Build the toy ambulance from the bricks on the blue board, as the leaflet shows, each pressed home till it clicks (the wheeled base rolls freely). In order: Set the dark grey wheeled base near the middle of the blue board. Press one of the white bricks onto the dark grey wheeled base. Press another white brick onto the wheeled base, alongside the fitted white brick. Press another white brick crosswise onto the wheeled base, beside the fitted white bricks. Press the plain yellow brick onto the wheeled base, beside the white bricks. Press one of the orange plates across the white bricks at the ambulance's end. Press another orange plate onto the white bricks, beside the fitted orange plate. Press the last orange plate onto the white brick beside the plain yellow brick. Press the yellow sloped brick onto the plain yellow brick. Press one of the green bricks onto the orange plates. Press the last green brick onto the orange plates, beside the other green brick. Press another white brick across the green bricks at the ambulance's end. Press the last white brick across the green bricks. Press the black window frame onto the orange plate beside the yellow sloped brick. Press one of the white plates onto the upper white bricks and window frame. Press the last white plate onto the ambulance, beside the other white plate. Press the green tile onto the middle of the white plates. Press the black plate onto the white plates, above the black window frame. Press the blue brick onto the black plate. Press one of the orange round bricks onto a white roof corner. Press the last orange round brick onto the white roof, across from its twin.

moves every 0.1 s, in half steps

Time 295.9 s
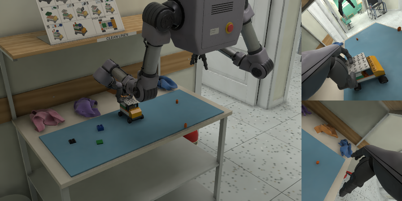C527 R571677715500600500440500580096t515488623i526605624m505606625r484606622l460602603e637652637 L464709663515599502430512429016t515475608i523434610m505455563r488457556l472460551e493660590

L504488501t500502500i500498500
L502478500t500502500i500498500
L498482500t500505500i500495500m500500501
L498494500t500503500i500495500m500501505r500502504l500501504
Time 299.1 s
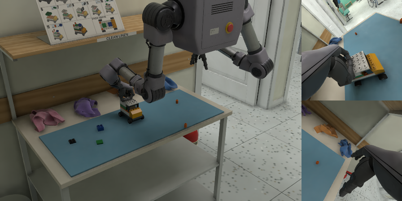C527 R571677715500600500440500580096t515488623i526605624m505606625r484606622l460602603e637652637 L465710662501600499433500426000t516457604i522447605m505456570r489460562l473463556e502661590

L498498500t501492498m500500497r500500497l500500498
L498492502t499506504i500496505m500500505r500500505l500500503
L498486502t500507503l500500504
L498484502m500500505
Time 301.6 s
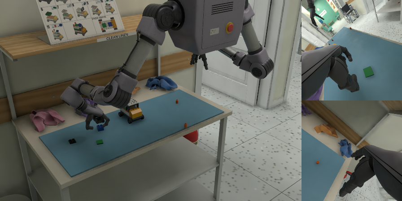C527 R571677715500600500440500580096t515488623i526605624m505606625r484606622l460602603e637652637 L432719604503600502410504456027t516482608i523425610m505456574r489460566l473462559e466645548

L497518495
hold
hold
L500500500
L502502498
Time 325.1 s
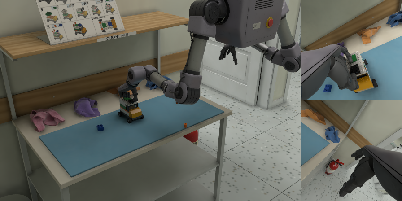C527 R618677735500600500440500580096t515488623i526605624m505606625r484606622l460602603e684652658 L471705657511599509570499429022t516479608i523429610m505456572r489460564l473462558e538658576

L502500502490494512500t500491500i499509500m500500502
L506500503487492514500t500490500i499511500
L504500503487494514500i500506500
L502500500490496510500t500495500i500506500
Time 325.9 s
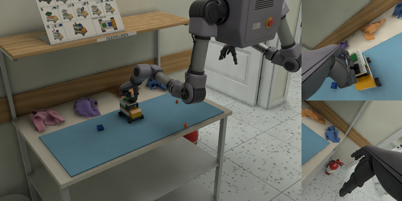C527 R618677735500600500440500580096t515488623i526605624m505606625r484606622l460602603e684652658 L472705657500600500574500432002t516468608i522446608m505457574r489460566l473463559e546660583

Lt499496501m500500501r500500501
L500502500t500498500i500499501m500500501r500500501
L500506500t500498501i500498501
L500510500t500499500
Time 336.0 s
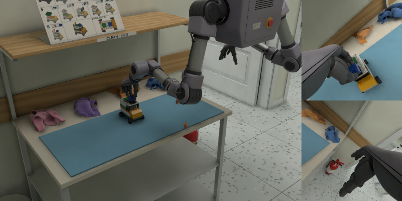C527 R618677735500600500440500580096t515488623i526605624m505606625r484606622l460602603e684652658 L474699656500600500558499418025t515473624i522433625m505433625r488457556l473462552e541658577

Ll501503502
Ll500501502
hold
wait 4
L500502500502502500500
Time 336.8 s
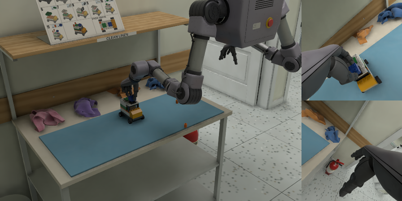C527 R618677735500600500440500580096t515488623i526605624m505606625r484606622l460602603e684652658 L473699656500600500558500418025t515473624i522433625m505433625r488457556l473463554e540658576

L498506498504504501500
L498508498
L498506500502502500500
L500504502
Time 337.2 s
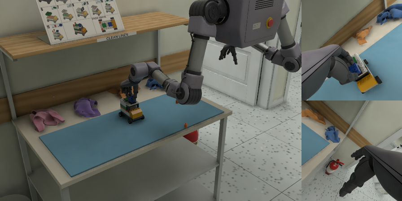C527 R618677735500600500440500580096t515488623i526605624m505606625r484606622l460602603e684652658 L473701656500600501556501417025t515473624i522433625m505433625r488457556l473463555e540658575

L500504500
hold
hold
hold
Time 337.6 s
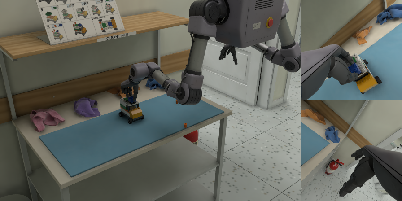C527 R618677735500600500440500580096t515488623i526605624m505606625r484606622l460602603e684652658 L473701656500600502556501417025t516473624i522433625m505433625r488457556l473463555e540658575

L498502500
L498504500500502500500
L500508498
L503512496
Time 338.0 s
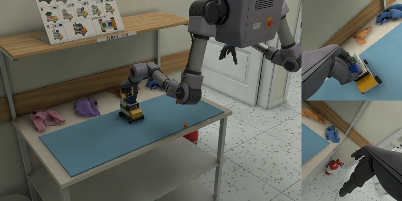C527 R618677735500600500440500580096t515488623i526605624m505606625r484606622l460602603e684652658 L473702657500600502555502417025t516473624i522433625m505433625r488457556l473463555e540658575

L505516495498500498500
L505518495
L505516495
L505516495
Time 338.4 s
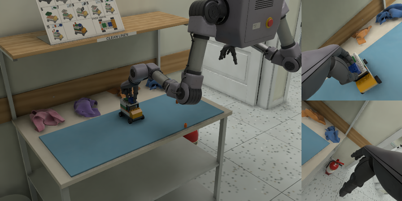C527 R618677735500600500440500580096t515488623i526605624m505606625r484606622l460602603e684652658 L473702656500600502555501417025t516473624i522433625m505434625r488457556l473463555e540658575

hold
hold
L503510496
L500506498498500500500
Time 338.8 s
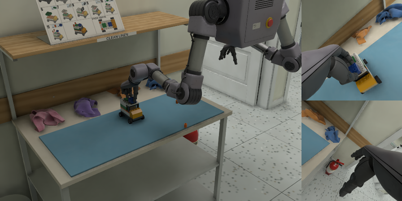C527 R618677735500600500440500580096t515488623i526605624m505606625r484606622l460602603e684652658 L473702656500600502555501417025t516473624i522433625m505434625r488457556l473463554e540658575

hold
L500506498
hold
hold
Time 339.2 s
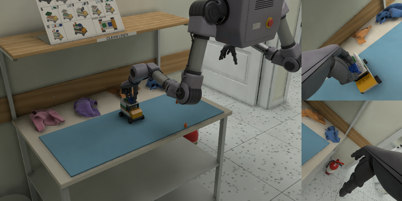C527 R618677735500600500440500580096t515488623i526605624m505606625r484606622l460602603e684652658 L473702656500600501555501417025t516473624i522433625m505434625r488457556l473463555e540658575

hold
hold
L500504500t502481495i499509498m500509497
L498500500500500500500t500501500i500501500m500501500
Li500499500m500499500
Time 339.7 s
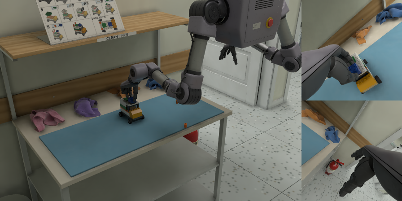C527 R618677735500600500440500580096t515488623i526605624m505606625r484606622l460602603e684652658 L473702657500600501555501417027t516475624i522432625m505433625r488457556l473463555e540658575

hold
Lt500499500i500499500m500499500
Lt500500499i500499500m500499500
Lt500504500i500495500m500495500
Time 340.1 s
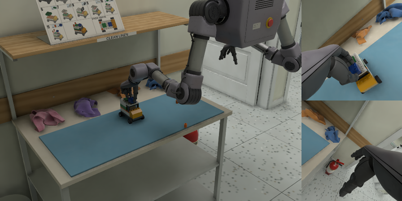C527 R618677735500600500440500580096t515488623i526605624m505606625r484606622l460602603e684652658 L473702656500600501555501417031t516476624i523430625m505431625r488457556l473463555e540658575

Lt499508500i501492500m500492500r500502504l500500502
Lt499506500i501494500m500494500r500503506l500499504
Lt499502500i500498500m500498500r500503507
L500488500i500501500r500501506l500499503
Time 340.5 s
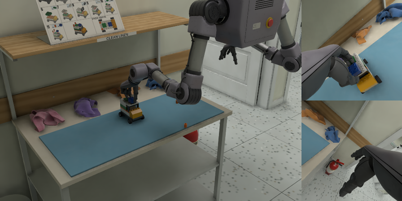C527 R618677735500600500440500580096t515488623i526605624m505606625r484606622l460602603e684652658 L473702656500600501555501417044t515483624i523424625m505424625r489460562l473463558e540658575

L502470500t500499500
L519460493500508500500
L547464486500520500500r500500501
L573476476500530500500
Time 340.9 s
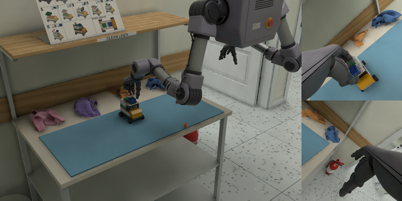C527 R618677735500600500440500580096t515488623i526605624m505606625r484606622l460602603e684652658 L479695654500600501548501412042t515482624i523425625m505425625r489460566l473462559e540657571

L586488473500536500500
L590498471498540500500
L593504470498540498500
L593510470500540498500
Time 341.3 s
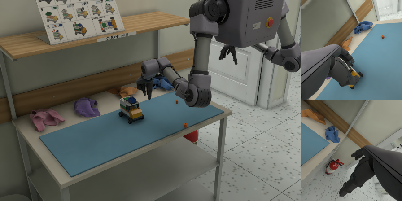C527 R618677735500600500440500580096t515488623i526605624m505606625r484606622l460602603e684652658 L497695648500600500523500403042t515482624i523425625m505425625r489460566l473462559e548654561

L593514470500540498500
L590518471500540500500
L592520472500540500500
L593526470500540498500
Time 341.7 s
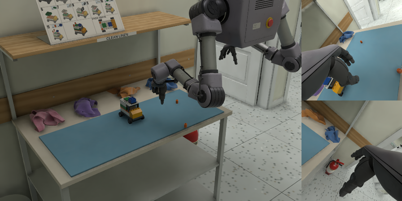C527 R618677735500600500440501580096t515488623i526605624m505606625r484606622l460602603e684652658 L516698642499600500494500400042t515482624i523425625m505425625r489460566l473462559e561651555

L591534469498538498500
L588544471498538498500
L588556473500538498500
L571562478500530500500
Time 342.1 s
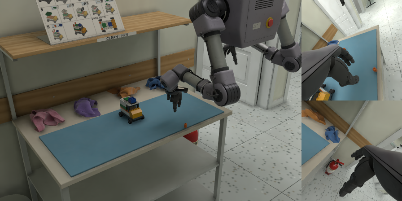C527 R618677735501600500440500580096t515488623i526605624m505606625r484606622l460602603e684652658 L534708636500600500468500405042t515482624i523425625m505425625r489460566l473462559e576649555

L550564482500522500500
L530556491500514500500
L515546495
L504526499
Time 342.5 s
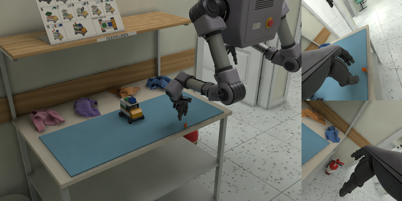C527 R618677735500600500440500580096t515488623i526605624m505606625r484606622l460602603e684652658 L540719634500600500460500408042t515482624i523425625m505425625r489460566l473462559e582648558

hold
hold
hold
L511508496t500498500i500503500m500503500
L522516492t500497500i500502500m500502500
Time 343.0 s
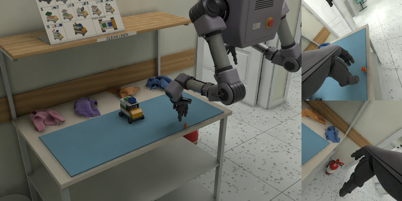C527 R618677735500600500440500580096t515488623i526605624m505606625r484606622l460602603e684652658 L540719634499600500460500408042t515482624i523425625m505425625r489460566l473462559e582648559

L526524488t501485498i499507499m500507498r500500498l500500499
L520530491t500498500i500501500m500501500r500500501l500500501
L513532494t500493499i500505499m500504499r500500499l500500499
L509532495t500506501i500498501m500498501r500500501l500500501
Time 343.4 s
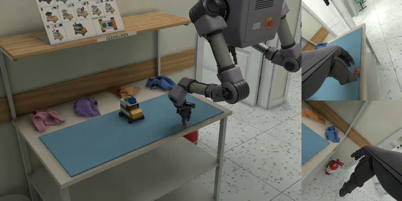C527 R618677735500600500440500580096t515488623i526605624m505606625r484606622l460602603e684652658 L545725632500600500460500408029t515474624i523430625m505430625r489460566l473462559e586647559

L504526499t500504501
L500522500
Li500499500
hold
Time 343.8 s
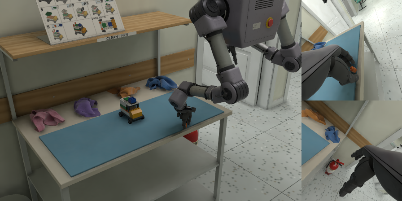C527 R618677735500600500440500580096t515488623i526605624m505606625r484606622l460602603e684652658 L545730632500600500461500408034t515478625i523428626m505429625r489460566l473462560e585648560

L500500498
hold
L500500500t500497500i500503500m500502500
Lt500494500i499506500m500505500
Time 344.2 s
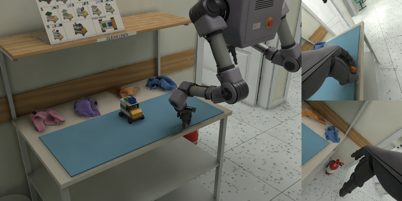C527 R618677735500600500440500580096t515488623i526605624m505606625r484606622l460602603e684652658 L545730632500600500461500408034t515478625i523429626m505429625r489460566l473462560e585648560

L498500502t500490500i499509500m500509500
Lt500489500i499511500m500510500
Lt500495500i499507500m500505500
Lt500495500i499506500m500505500
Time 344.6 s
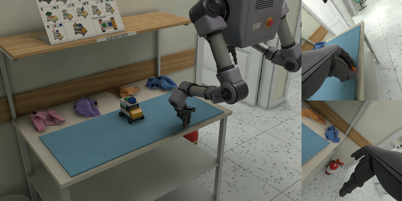C527 R618677735500600500440500580096t515488623i526605624m505606625r484606622l460602603e684652658 L545730632500600500461500408013t515467625i522440626m505439625r489460566l473462560e585648560

Lt500497499i500503499m500502499
Lt501493497i500505498m500504498r500500498l500500498
L500496500t501492497r500500497
L500482500t501491497i500505498l500500497
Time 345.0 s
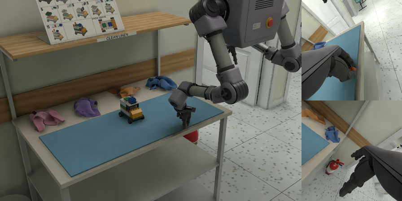C527 R618677735500600500440500580096t515488623i526605624m505606625r484606622l460602603e684652658 L545730632500600500461500408010t515466624i521442625m505441625r489460565l473462559e585648560

L500466500r500500497
L491444505500496500500t501492498r500500497l500500498
L478426508500492500500l500500498
L458416517500486500500m500503499r500500497l500500498
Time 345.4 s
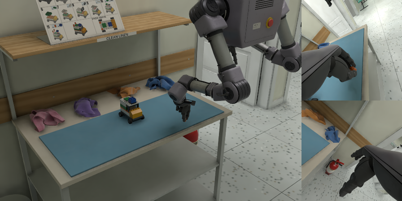C527 R618677735500600500440500580096t515488623i526605624m505606625r484606622l460602603e684652658 L544721633499600500462500407009t515465624i521442625m505441625r489460561l473462556e586647558

L441420524500480500500t501491498l500500498
L425428531500476500500t501490497i500506498m500504499r500499497l500499498
L419440532500472498500t501489496i499507498m500505498l500499498
L412450535500470500500r500499498l500499498
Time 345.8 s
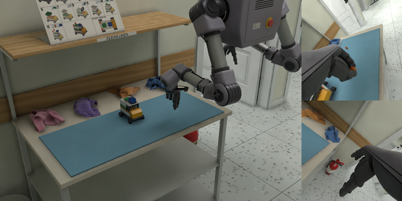C527 R618677735500600500440500580096t515488623i526605624m505606625r484606622l460602603e684652658 L529704639500600500479500402008t515464624i521441625m505441625r488459557l473461553e575649556

L408456538500470500500t501491497r500499499l500499498
L406464540500468500500t501492498i500506498m500504499r500499499
L404470538500466500500t501493498i500505498m500503499r500498499l500499499
L404474538500466502500t501491498
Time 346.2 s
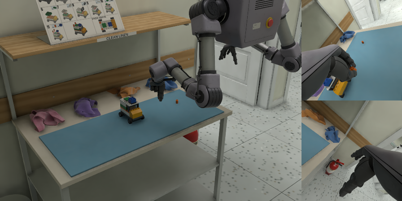C527 R618677735500600500440500580096t515488623i526605624m505606625r484606622l460602603e684652658 L512697646500600500498500400009t515465624i521442625m505441625r488458556l472461551e557653559

L404478540500468502500t502490497i500506498m500504498
L401482541500466502500t502488497m500505498
L399486541500466500500t502488496i499507498
L399490541502466500500
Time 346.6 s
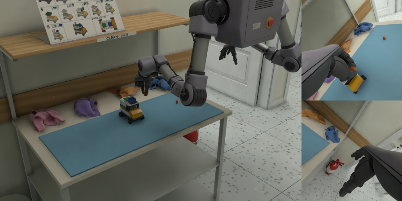C527 R618677735500600500440500580096t515488623i526605624m505606625r484606622l460602603e684652658 L489692655501600500525499403008t515464624i521442625m505441625r488457556l472460551e542656568

L402494539502466502500
L404500540500466502500
L408504538500468502500
L419508534500472502500
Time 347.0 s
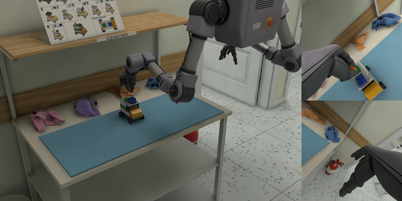C527 R618677735500600500440500580096t515488623i526605624m505606625r484606622l460602603e684652658 L472692662501600500545500411008t515464624i521442625m505441625r488457556l472460551e532657581

L434512527500476502500
L454516520500484502500
L472518511500490502500
L489514504
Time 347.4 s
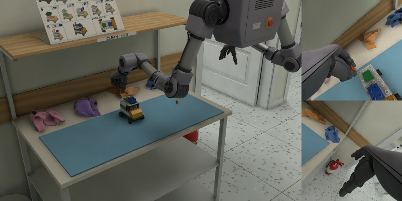C527 R618677735500600500440500580096t515488623i526605624m505606625r484606622l460602603e684652658 L458694668500600500558500419008t515464624i521442625m505441625r488457556l472460551e528657590

Lt501493498i500506498m500503498
hold
hold
Ll500501501
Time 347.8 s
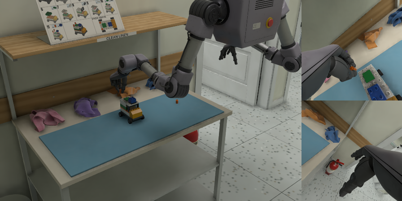C527 R618677735500600500440500580096t515488623i526605624m505606625r484606622l460602603e684652658 L458695668500600500559500419009t515465624i521442625m505441624r488457556l472460551e528657591

hold
Lm500503499
Ll500501501
hold
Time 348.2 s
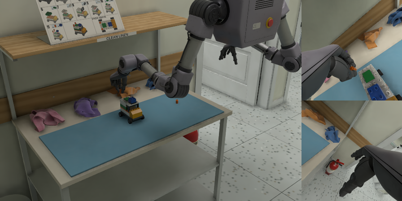C527 R618677735500600500440500580096t515488623i526605624m505606625r484606622l460602603e684652658 L458695668500600500559500419009t515465624i521442625m505441625r488457556l473462553e528657591

hold
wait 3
L502506500498500498500
L504516501
L504530501
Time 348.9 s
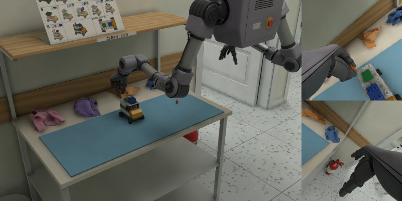C527 R618677735500600500440500580096t515488623i526605624m505606625r484606622l460602603e684652658 L458697668501600499558499419009t515465624i521442625m505441625r488457556l473462553e528657591

L502540500
L500532500
L500518500
L498506500
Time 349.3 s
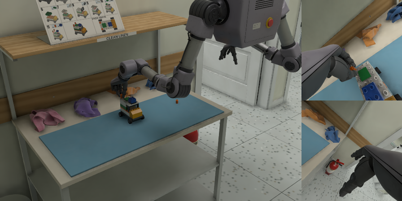C527 R618677735500600500440500580096t515488623i526605624m505606625r484606622l460602603e684652658 L459702668501600499558499419009t515465624i521442625m505441625r488457556l473462553e530658592

L500504500
L500504500
L500506500
L500506498
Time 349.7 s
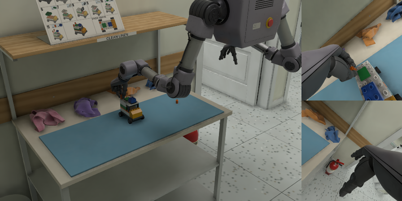C527 R618677735500600500440500580096t515488623i526605624m505606625r484606622l460602603e684652658 L459704668501600500558499419009t515465624i521442625m505441625r488457556l473462553e530658592

L502506498
hold
hold
hold
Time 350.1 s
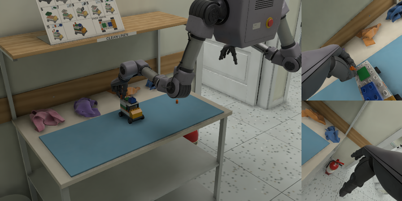C527 R618677735500600500440500580096t515488623i526605624m505606625r484606622l460602603e684652658 L459704668500600500558499419009t515465624i521442625m505441624r488457556l473462553e530658592

hold
L500506498
hold
L500506498
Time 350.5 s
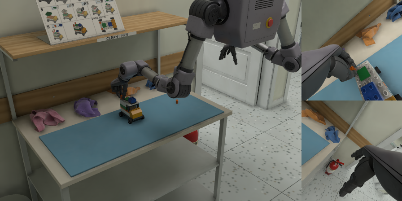C527 R618677735500600500440500580096t515488623i526605624m505606625r484606622l460602603e684652658 L459704668501600500558499419009t515465624i521442625m505441624r488457556l473462553e530658592

hold
hold
L502504498
L502506498
